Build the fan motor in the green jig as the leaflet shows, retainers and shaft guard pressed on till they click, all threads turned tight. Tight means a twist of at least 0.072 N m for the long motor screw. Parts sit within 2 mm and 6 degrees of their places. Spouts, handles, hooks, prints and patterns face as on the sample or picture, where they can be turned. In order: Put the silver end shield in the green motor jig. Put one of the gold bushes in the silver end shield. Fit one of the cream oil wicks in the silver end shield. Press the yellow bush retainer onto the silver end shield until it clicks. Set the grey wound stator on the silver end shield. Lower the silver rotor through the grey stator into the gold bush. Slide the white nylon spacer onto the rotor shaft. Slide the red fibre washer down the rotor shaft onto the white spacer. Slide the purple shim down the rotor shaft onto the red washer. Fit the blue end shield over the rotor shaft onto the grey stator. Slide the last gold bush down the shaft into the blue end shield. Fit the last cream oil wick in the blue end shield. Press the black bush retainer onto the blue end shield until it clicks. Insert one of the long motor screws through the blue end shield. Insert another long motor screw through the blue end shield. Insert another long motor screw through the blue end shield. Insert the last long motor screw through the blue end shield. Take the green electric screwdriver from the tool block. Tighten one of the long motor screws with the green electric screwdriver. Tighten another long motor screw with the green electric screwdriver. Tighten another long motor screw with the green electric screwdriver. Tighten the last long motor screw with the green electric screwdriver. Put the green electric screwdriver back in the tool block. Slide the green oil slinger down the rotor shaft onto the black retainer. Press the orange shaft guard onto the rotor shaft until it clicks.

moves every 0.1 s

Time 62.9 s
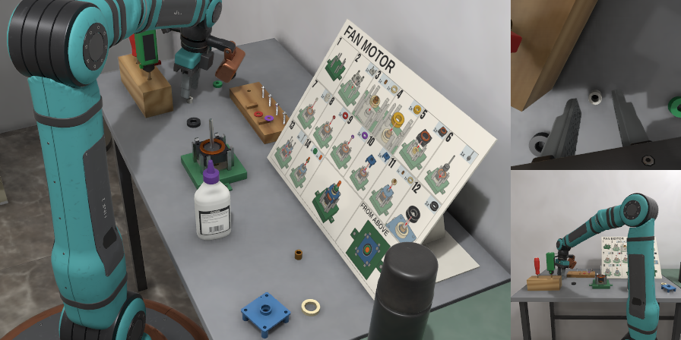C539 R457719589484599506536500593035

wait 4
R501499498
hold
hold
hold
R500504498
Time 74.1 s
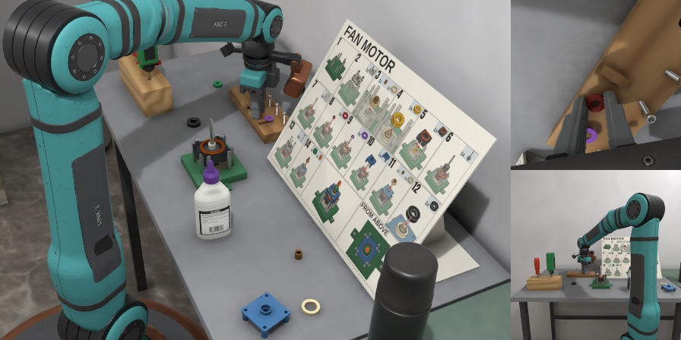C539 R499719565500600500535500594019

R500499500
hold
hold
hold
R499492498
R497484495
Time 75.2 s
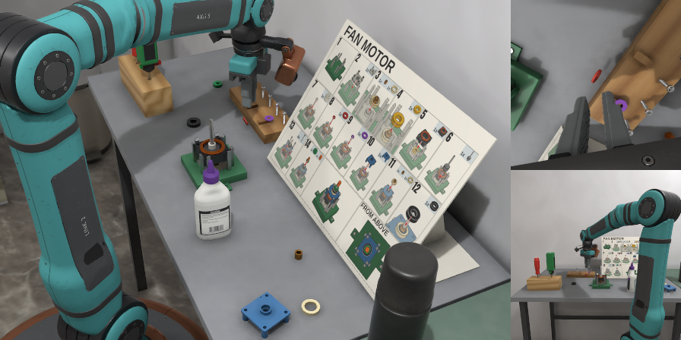C539 R493704553500600500535500594016

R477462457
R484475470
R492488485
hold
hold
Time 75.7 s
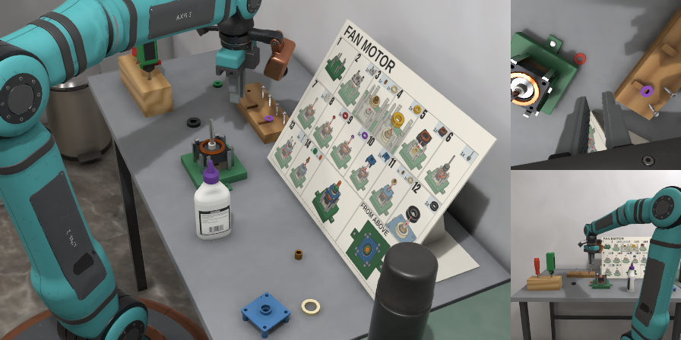C539 R488696544500600500535500594016

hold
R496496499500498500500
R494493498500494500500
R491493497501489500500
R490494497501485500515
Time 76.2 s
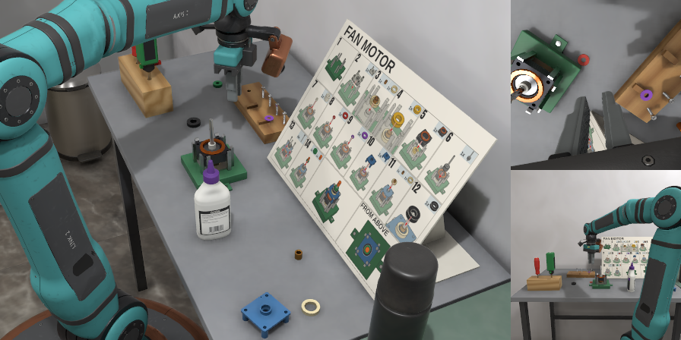C539 R486694544500600500529500596016

R490496497500482500500
R490498497500479500500
R490500497500478500500
R490501497500477500500
R491503498500477500500
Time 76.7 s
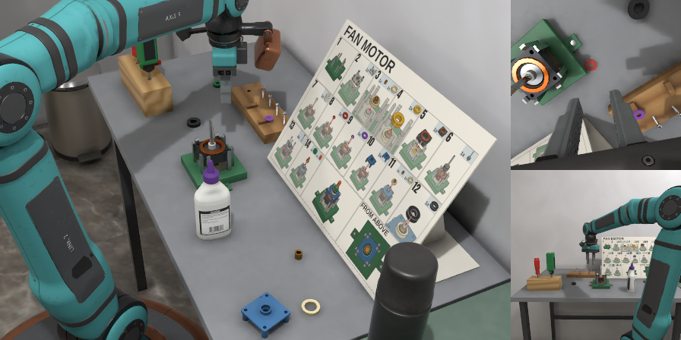C539 R482694543500600500495500600031

R492505498500477500500
R493506498500478500500
R495507498500478500500
R497508499500477500500
R499509499500477500500
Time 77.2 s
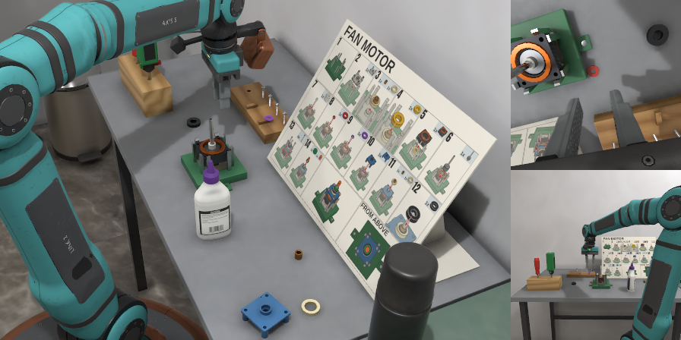C539 R479698542500600500461500592031

R499509500500477500500
R499509499501477500500
R499509499501477500500
R500509499500478500500
R500509499500478500500
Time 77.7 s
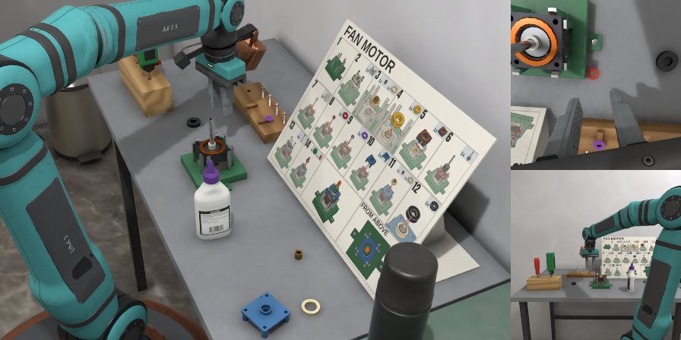C539 R479702542500600500431500573031

R500509500500478500500
R499509499500477500500
R499509499500477500500
R499510499500477500500
R500510499500477500500
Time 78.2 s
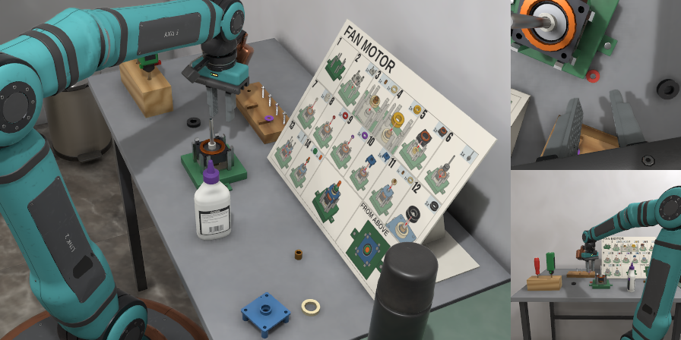C539 R479706542500600500412500547031

R500509500500477500500
R500509500500477500500
R499509499500478500500
R499509499500478500500
R499509499500478500500
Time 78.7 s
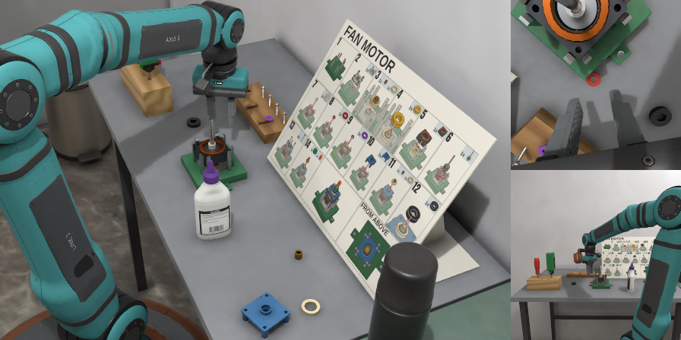C539 R479711542500600500401500511031

R500509499500477500500
R500509499501477500500
R500509499501477500500
R499509499500477500500
R499509499500478500500
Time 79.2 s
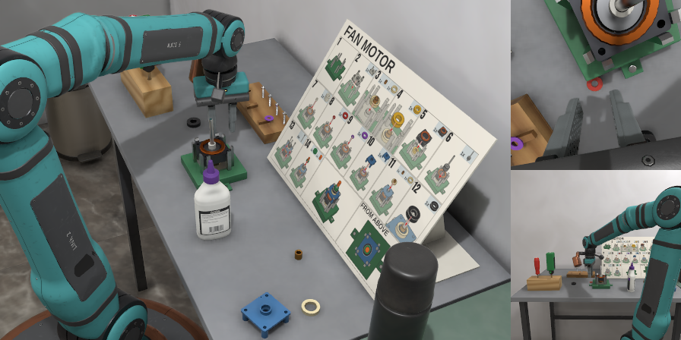C539 R479716542500600500403500475031

R499509500500480500500
R500510500500482500500
R500512500500487500500
R499513499500492500500
R499509499
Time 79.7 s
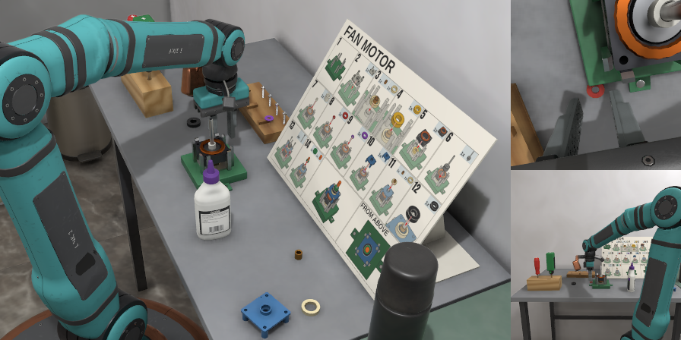C539 R479721542500600500411500455031

hold
hold
hold
R500504499
R500508499
R499511499
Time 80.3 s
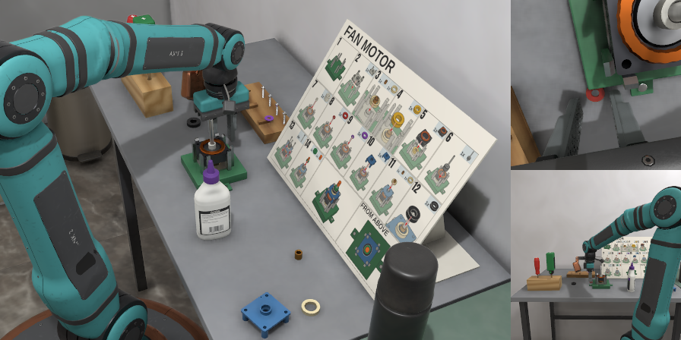C539 R479723542500600500411500455031

R499510499
hold
hold
hold
R500499499500500500485
